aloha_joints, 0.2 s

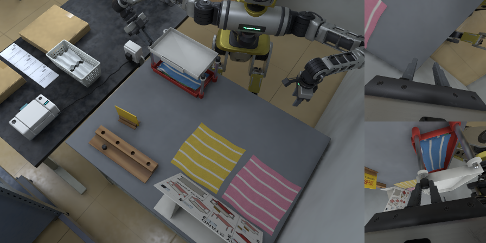R joints 101 134 -85 107 -47 101 -80, 164 -465 197, 32 64 -70, -89 45 0, 21. L joints 109 55 -91 114 106 -99 -30, 385 222 212, 0 0 -100, -100 -1 0, 41. Torso joints 334. Base. Camera 1080 -139 1236, -44 -8 -89, -17 99 -1
[1.910, 0.964, -1.588, 1.981, 1.856, -1.737, -0.517, 0.37, 1.766, 2.339, -1.489, 1.863, -0.817, 1.765, -1.402, 0.19, 0.334, 0.000, 0.000, 0.000]

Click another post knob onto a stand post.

[1.910, 0.964, -1.588, 1.981, 1.856, -1.737, -0.517, 0.37, 1.767, 2.341, -1.496, 1.863, -0.820, 1.761, -1.407, 0.00, 0.334, 0.000, 0.000, 0.000]
